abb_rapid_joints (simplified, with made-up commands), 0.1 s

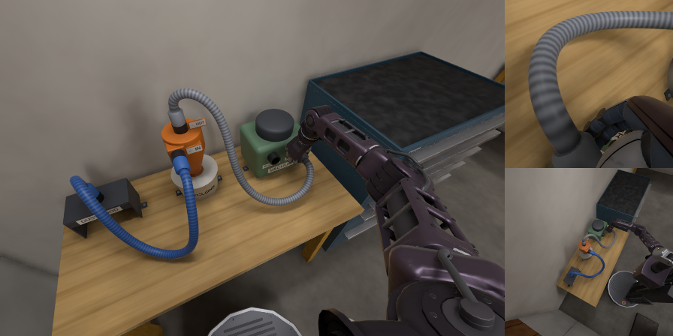R joints 55 42 -53 62 68 -73 -103, 582 -329 127, 43 -44 -79, -19 81 -55, 32, tips 19 19 104, 21 64 106, 6 64 105, -10 62 102, -23 57 91. Torso joints 680. Base. Head -15 50. Camera 118 -23 677, 63 -17 -76, -26 -97 0
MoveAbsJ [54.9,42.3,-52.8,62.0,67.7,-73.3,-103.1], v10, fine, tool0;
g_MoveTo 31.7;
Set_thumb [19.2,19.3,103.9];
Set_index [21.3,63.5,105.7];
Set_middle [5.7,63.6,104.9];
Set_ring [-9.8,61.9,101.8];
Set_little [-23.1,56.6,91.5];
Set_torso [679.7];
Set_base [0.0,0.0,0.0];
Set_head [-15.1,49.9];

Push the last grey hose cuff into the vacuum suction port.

MoveAbsJ [56.1,40.5,-52.7,58.5,67.5,-72.1,-104.6], v150, fine, tool0;
g_MoveTo 17.1;
Set_thumb [20.3,66.9,75.0];
Set_index [16.7,31.1,93.6];
Set_middle [4.4,46.4,99.9];
Set_ring [-10.3,54.8,100.7];
Set_little [-23.0,56.4,91.5];
Set_base [0.2,0.0,0.0];
